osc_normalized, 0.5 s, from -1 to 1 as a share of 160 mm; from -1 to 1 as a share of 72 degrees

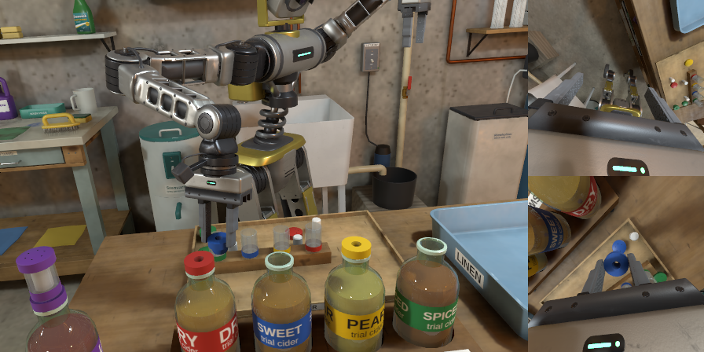R 268 -591 150, 4 -19 -98, -98 -20 0, 40. L 382 128 427, 0 0 -100, 0 -100 0, 110. Base. Camera 717 -1050 529, -55 74 -38, 82 57 -5

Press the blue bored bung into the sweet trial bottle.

[0.576, -0.192, 0.432, 0.001, 0.002, 0.277, 0.56, 0.000, 0.000, 0.000, 0.000, 0.000, 0.000, -1.00, 0.000, 0.000, 0.000]
